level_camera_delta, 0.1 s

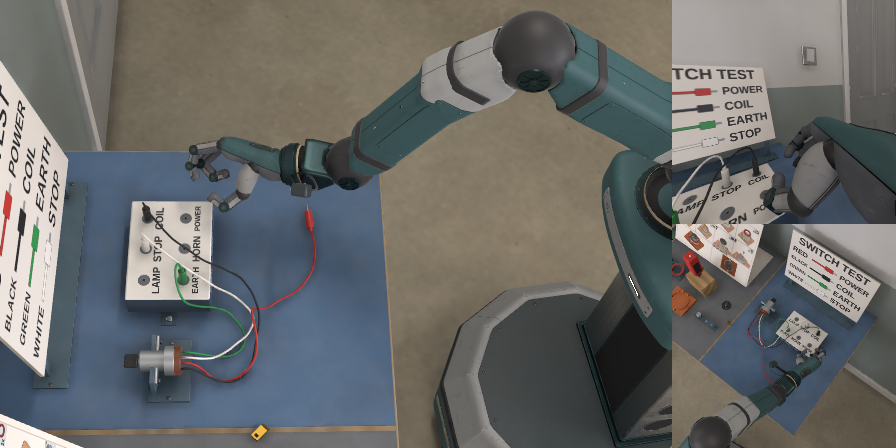R -124 1333 818, -72 57 -41, -64 -31 70, 15, tips 17 25 106, 17 68 107, 6 44 72. Camera 2285, 5 87 50, 100 -6 0

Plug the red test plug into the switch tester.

R542492498533487480501t500500500i499501500m500500501
